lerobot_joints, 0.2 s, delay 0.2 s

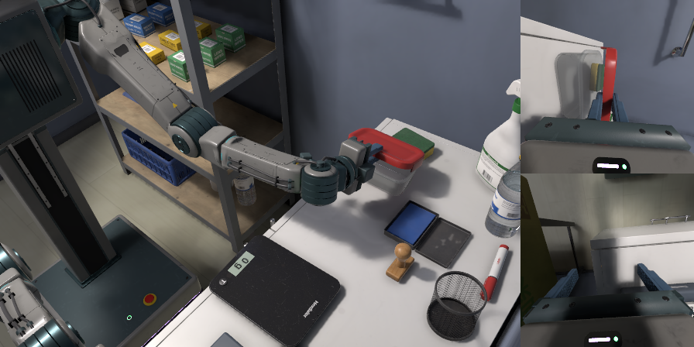R joints 48 0 68 0 -116 0, 725 -240 34, 0 0 -100, 0 100 0, 110. L joints 53 4 45 -70 -88 -8, 778 482 100, 2 96 -29, 1 29 96, 16. Torso joints 716. Camera 1151 -204 796, -54 48 -69, 73 67 -11
{"right_j1.pos": 47.9, "right_j2.pos": 0.0, "right_j3.pos": 68.1, "right_j4.pos": 0.0, "right_j5.pos": -115.8, "right_j6.pos": 0.0, "right_grip.pos": 100, "left_j1.pos": 53.1, "left_j2.pos": 3.6, "left_j3.pos": 44.6, "left_j4.pos": -70.3, "left_j5.pos": -88.4, "left_j6.pos": -8.3, "left_grip.pos": 14, "t1.pos": 715.7}

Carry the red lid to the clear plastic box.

{"right_j1.pos": 47.9, "right_j2.pos": 0.0, "right_j3.pos": 68.1, "right_j4.pos": 0.0, "right_j5.pos": -115.8, "right_j6.pos": 0.0, "right_grip.pos": 100, "left_j1.pos": 52.8, "left_j2.pos": 2.5, "left_j3.pos": 43.6, "left_j4.pos": -71.1, "left_j5.pos": -88.5, "left_j6.pos": -6.8, "left_grip.pos": 0, "t1.pos": 715.7}
